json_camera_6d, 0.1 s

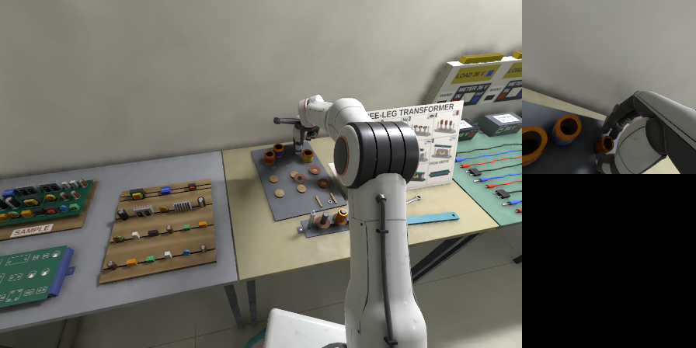R 162 -117 1020, 0 68 73, 14 -72 68, 36, tips 21 38 177, 34 95 178, 9 95 178, -14 57 94, -30 55 84. Base. Camera 711, 0 -68 -73
{"arm": {"position": [0.162, -0.117, 1.020], "rotation": [-0.990, -0.099, 0.099, 0.140, -0.722, 0.678], "gripper": 0.036, "thumb": [0.021, 0.038, 0.177], "index": [0.034, 0.095, 0.178], "middle": [0.009, 0.095, 0.178], "ring": [-0.014, 0.057, 0.094], "little": [-0.030, 0.055, 0.084]}, "base": [0.000, 0.000, 0.000]}

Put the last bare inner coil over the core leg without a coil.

{"arm": {"position": [0.162, -0.117, 1.020], "rotation": [-0.990, -0.100, 0.099, 0.140, -0.722, 0.677], "gripper": 0.033, "thumb": [0.021, 0.041, 0.177], "index": [0.034, 0.092, 0.178], "middle": [0.009, 0.091, 0.178], "ring": [-0.014, 0.057, 0.093], "little": [-0.030, 0.055, 0.084]}, "base": [0.000, 0.000, 0.000]}
